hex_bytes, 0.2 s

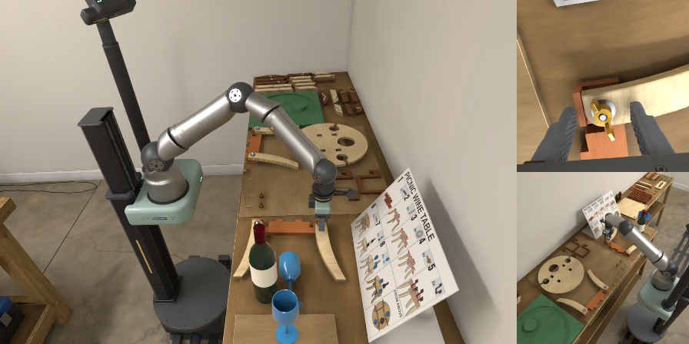R 151 872 809, 1 100 4, -15 4 -99, 53. Base. Camera 929, -5 62 78, 100 8 0

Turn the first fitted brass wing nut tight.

8008018008147FC556851800800800
